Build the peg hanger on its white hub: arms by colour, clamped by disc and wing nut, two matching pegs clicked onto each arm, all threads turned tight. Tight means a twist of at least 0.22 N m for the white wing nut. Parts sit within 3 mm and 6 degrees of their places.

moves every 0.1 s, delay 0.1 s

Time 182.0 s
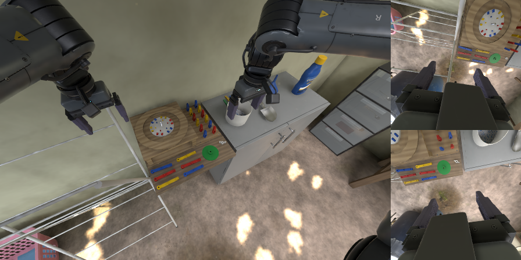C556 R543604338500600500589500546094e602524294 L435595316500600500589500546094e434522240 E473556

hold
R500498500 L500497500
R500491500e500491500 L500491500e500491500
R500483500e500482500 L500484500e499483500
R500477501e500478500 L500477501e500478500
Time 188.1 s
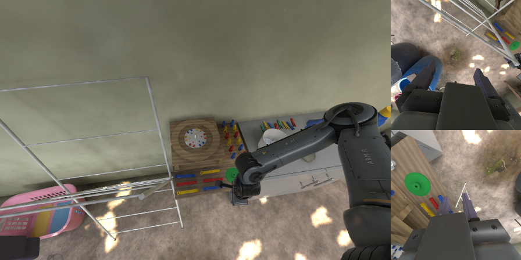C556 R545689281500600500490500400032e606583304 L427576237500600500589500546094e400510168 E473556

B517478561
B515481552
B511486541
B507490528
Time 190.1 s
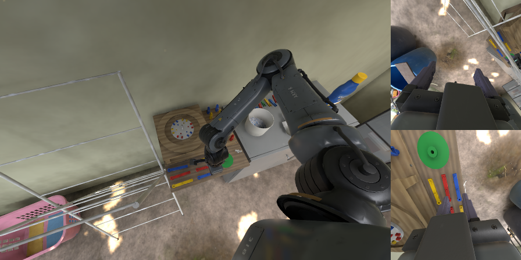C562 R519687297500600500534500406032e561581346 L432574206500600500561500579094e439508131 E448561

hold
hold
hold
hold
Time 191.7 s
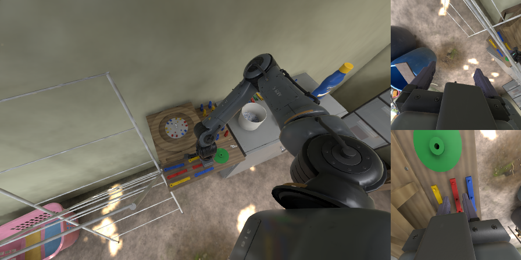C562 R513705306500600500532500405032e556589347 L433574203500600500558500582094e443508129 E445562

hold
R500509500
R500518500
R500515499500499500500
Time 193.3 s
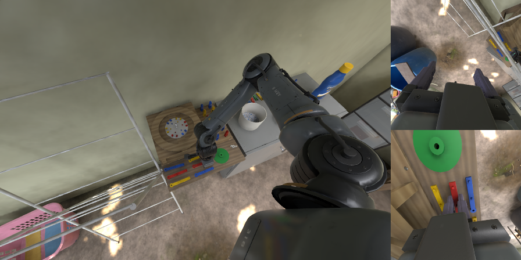C562 R513703306500600500533500406013e555588347 L433574203500600500558500582094e443508129 E445562

R499451509500499499500
R494455524
R489464538500499499500
R486475548500499500500
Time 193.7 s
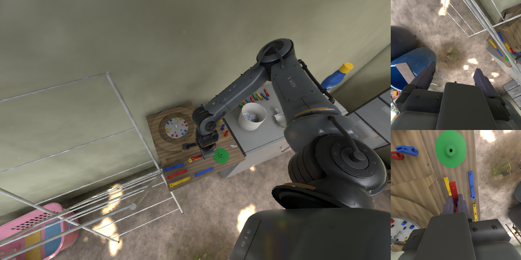C562 R512684313500600500534500406013e563578349 L433574203500600500558500582094e443508129 E445562

R484483552500499500500e507485500
R483490554500499500500
R481494555
R483498552501499500500
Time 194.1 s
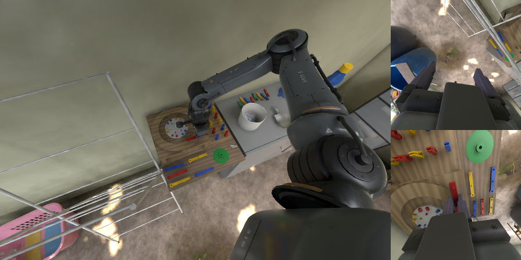C562 R504677336500600499535499406013e567571349 L433574203500600500558500582094e443508129 E445562

R484501548
R486503539
R490505530
R494506519
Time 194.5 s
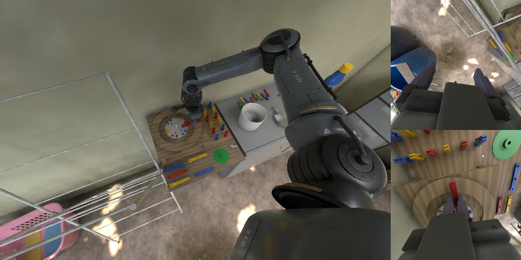C562 R498678356500600500536500407013e562571350 L433574203500600500558500582094e443508129 E445562

R497505509500499500500
R498503503
hold
hold
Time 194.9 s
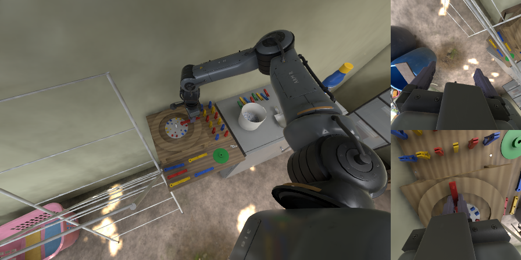C562 R497680359500600500537500407013e559572350 L433574203500600500558500582094e443508129 E445562

hold
R501503500
R501507500
R500508500
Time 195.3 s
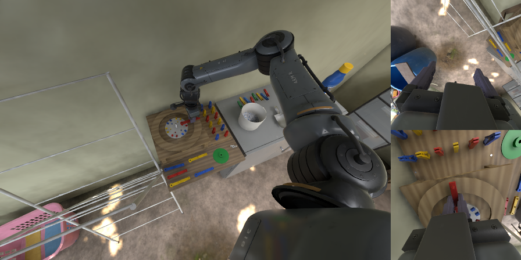C562 R497680359500600500537500407013e559572349 L433574203500600500558500582094e443508129 E445562

R500507500
R500507500
R500506500
R500504500
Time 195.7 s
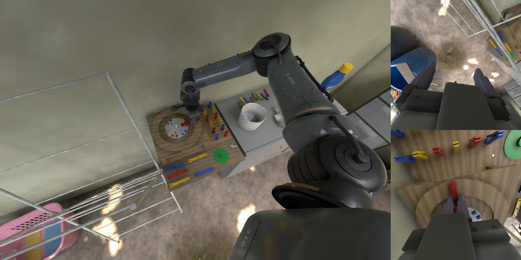C562 R497684359500600500537500407013e558574349 L433574203500600500558500582094e443508129 E445562

hold
hold
R501501500500500500519
hold
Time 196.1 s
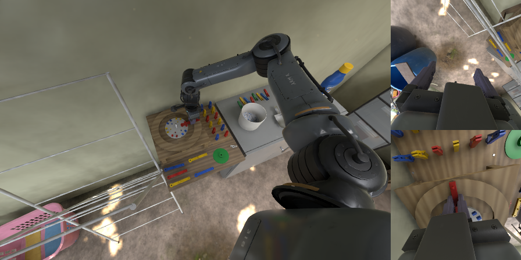C562 R497684359500600500537500407013e558574349 L433574203500600500558500582094e443508129 E445562

hold
hold
hold
R500500500
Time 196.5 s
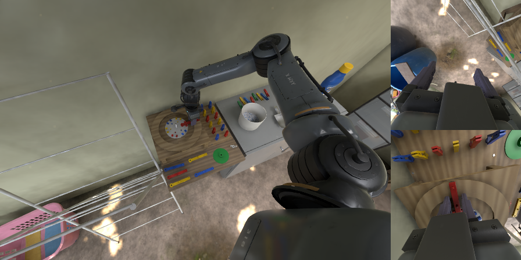C562 R497684359500600500537500407032e558574349 L433574203500600500558500582094e443508129 E445562

R500494500
R501485499
R506474495e513485501
R511464487
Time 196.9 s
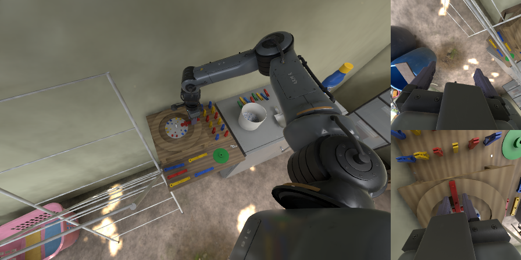C562 R497680359500600500537500407032e559573349 L433574203500600500558500582094e443508129 E445562

R515469472
R514484453
R508501440
R500514437
